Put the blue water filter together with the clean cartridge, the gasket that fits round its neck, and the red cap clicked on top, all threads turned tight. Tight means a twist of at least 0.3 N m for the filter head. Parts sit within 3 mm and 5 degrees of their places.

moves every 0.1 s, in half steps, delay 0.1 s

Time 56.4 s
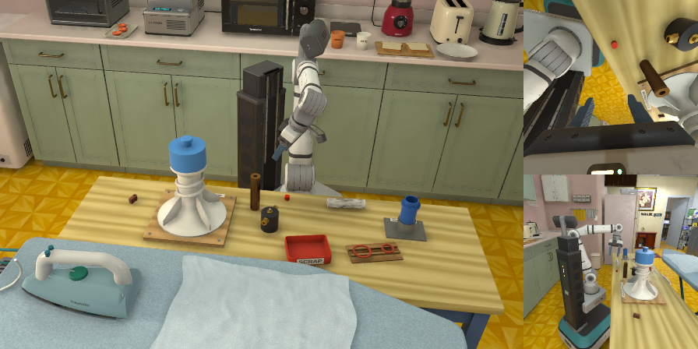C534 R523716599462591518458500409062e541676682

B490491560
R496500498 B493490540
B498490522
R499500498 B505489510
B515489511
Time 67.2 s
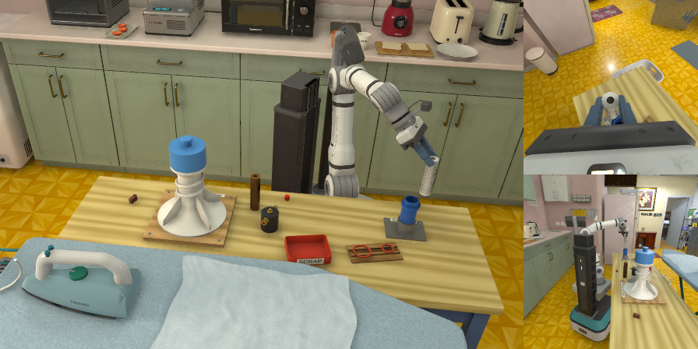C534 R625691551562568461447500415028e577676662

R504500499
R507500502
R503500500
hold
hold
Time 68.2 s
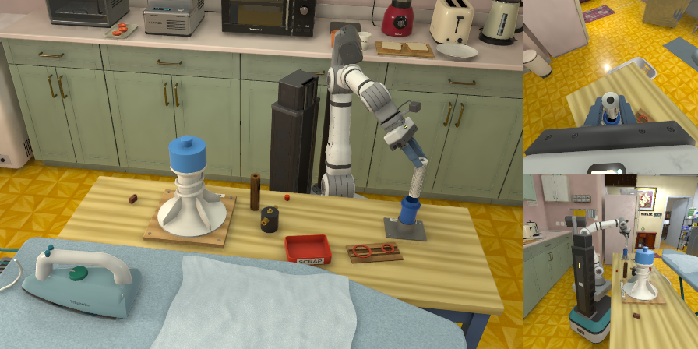C534 R622692549561569460445500417028e577676662

R501502507500492500500
R502508509498488501500
R498512510497486500500
R499518506499490498500
R500522503500494500500
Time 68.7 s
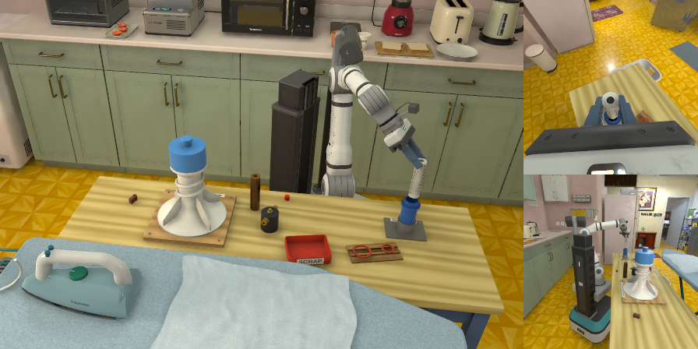C534 R622694551564568465453499412028e578676662

R501522502500496500500
R500520500500496500500
R499526498500496500500
R502532499500496500500
R502546499500494500500
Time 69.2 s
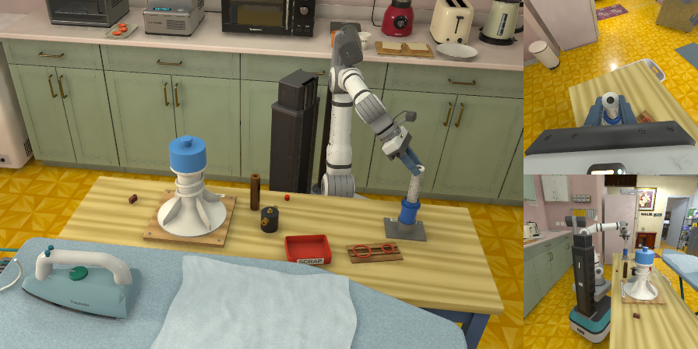C534 R622701551566568467456499410028e578676662

R500558500500494500500
R500564500
R500562500500498500500
R500550500
R499538498
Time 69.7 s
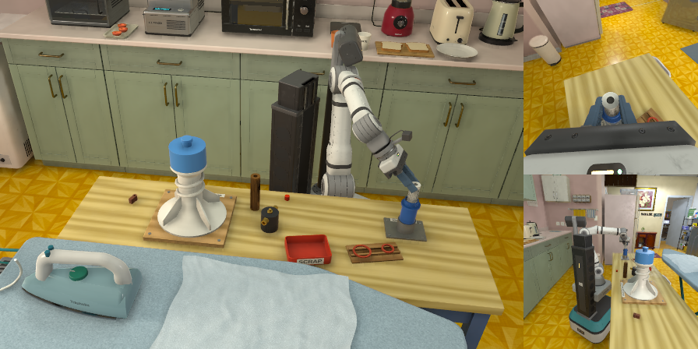C534 R623717551567568469459499409028e579676662

R498524501
R500516500
R500512500
R500512500
hold
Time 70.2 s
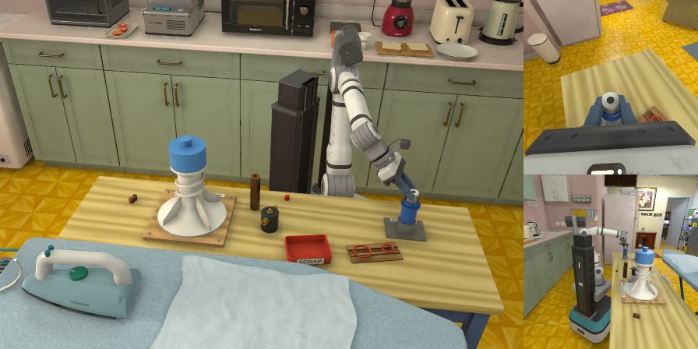C534 R622722551567568469459499409028e579676662

hold
hold
R500500500500502500517
hold
hold
hold
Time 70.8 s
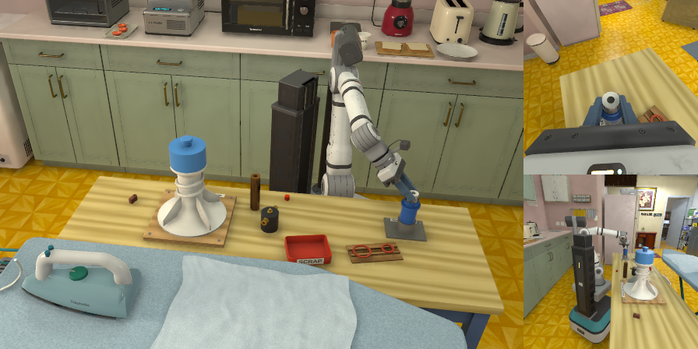C534 R622722551567568469459499409039e579676662

hold
hold
R500490500500500500530
R499474498
R500464497
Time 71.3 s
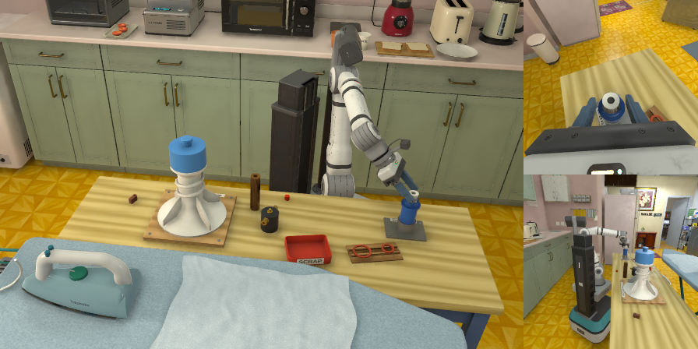C534 R622720551567568469459499409062e579676662

R499468496
R494476492501506502500
R489486486503514503500
R482494478503522503500
R476500470504528505500
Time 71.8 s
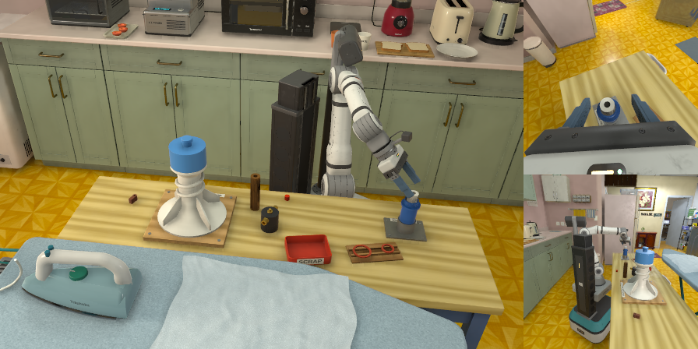C534 R620714548562569464450499413075e579676662

R472502468504532505500
R469504468503534503500
R467504468503536503500
R467504468501536502500
R467502468501536502500
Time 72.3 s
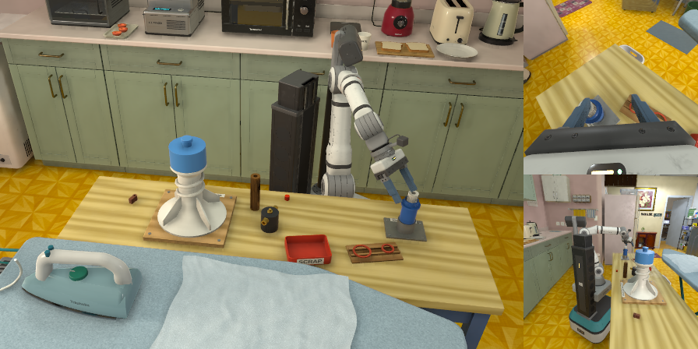C534 R612715539546572449426500433075e578676662

R463500470500536500500
R465498472500534500500
R467498478499530498500
R472498481497524500500
R480498488498518501500
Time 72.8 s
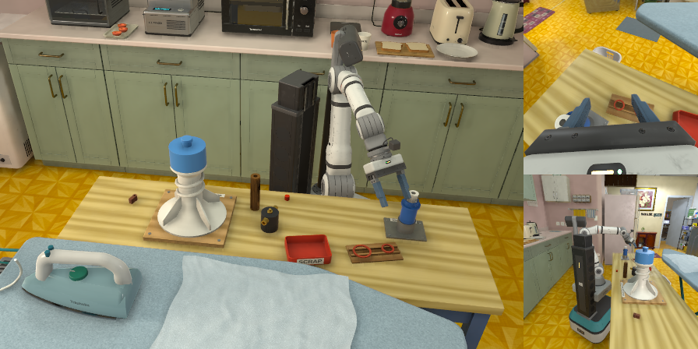C534 R603715532530572437410500457075e578676662

R489498493500510500500
hold
R500500500500502500500
R500500500
hold
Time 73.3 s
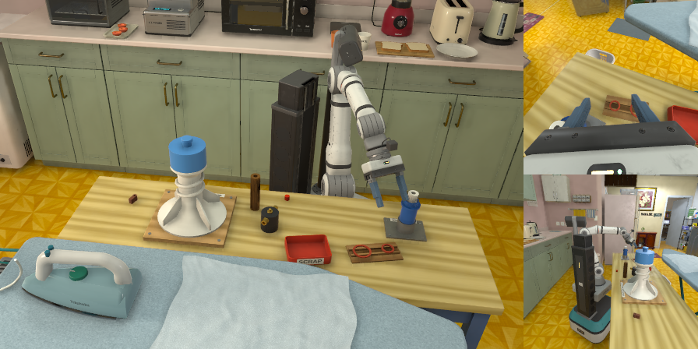C534 R602715532527572436408500462075e577676662

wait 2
B502500495
B507500482
B514499461
B520499440
R499500498 B523499426
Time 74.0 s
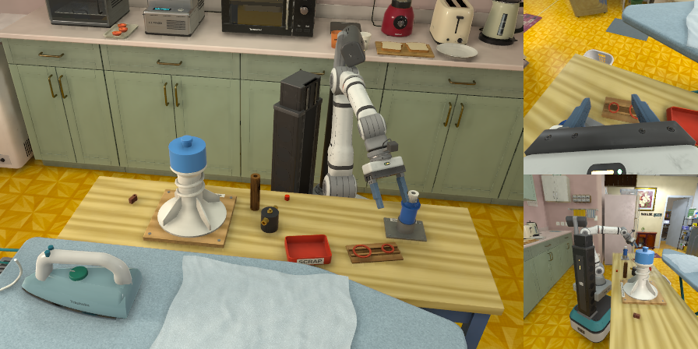C534 R600715528524572435406500465075e583676658

B522499420
R497500500 B519499425
R498500501 B512499439
hold
hold
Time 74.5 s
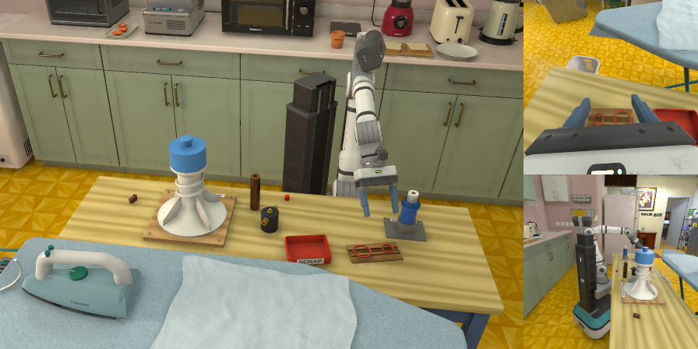C534 R588715518513572432402500481075e592676650

R501500502
R504500499
hold
hold
hold
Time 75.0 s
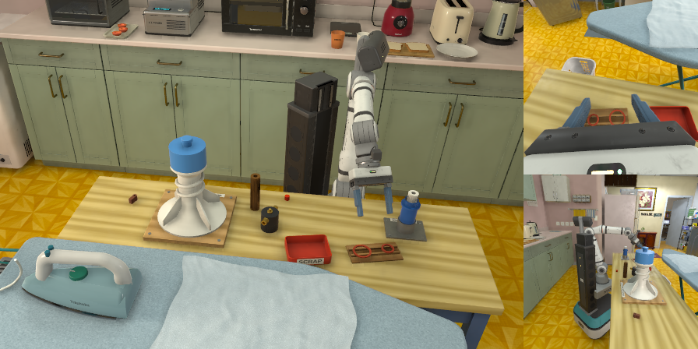C534 R586715518512572432401500484075e592676650

hold
B500500500
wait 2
R500502500
R500504500
R500504500
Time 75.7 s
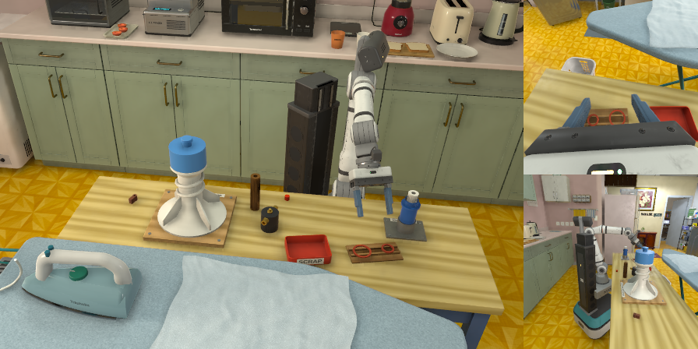C534 R586715518511572432401500484075e592676650

R500504500e500508500
R500504500e500510500
R500504500e500508500
R500506500e500506500
R500508500e500508500
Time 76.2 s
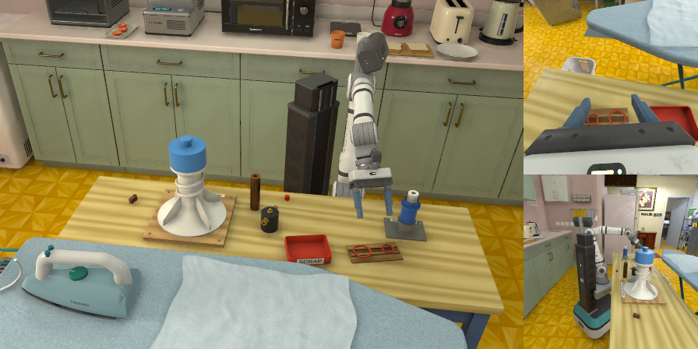C534 R586717518511572432401500484075e592678650

R500508500e500508500
R500506500e500508500
R500508500e500508500
R500508500e500508500
R500510500e500510500
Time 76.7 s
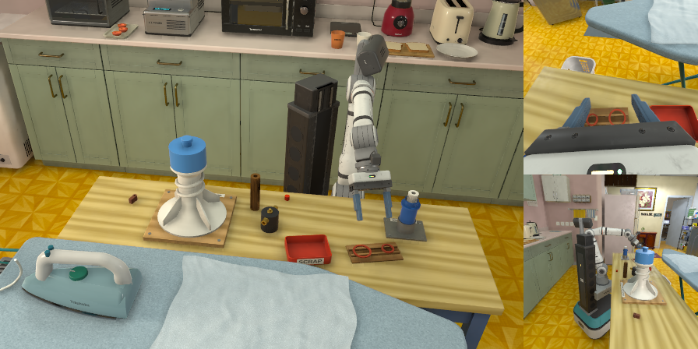C534 R586719518511572432401500484075e592680650

R500510500e500510500
R500510500e500510500
R500510500e500510500
R500510500e500512500
R500510500e500512500
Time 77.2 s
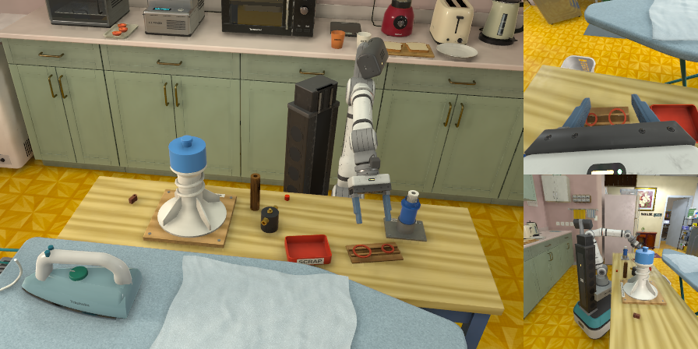C534 R586722518511572432401500484075e592683650

R500510500e500510500
R500510500e500510500
R500510500e500510500
R500510500e500510500
R500510500e500510500
